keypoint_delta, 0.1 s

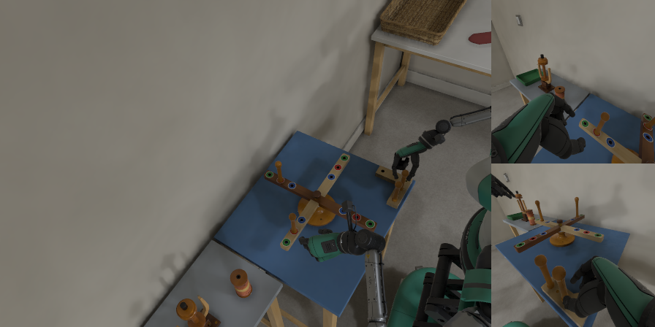R 384 1328 862, -17 77 -61, -96 0 27, 14, tips 15 27 125, 15 69 125, 6 43 74, -10 40 66, -21 40 59. L 31 1168 571, -21 77 61, 94 0 33, 28, tips 16 -17 125, 16 -77 126, 7 -43 74, -10 -40 66, -21 -39 59. Base. Camera 1401, -12 80 59, 99 15 0

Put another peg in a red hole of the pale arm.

R498513490496498501504498498t500503499i500497500m500500500r500500500l499500499 L500500500504500501495500498t500500500i500500500m499500500r500500499l500500500 B500500500
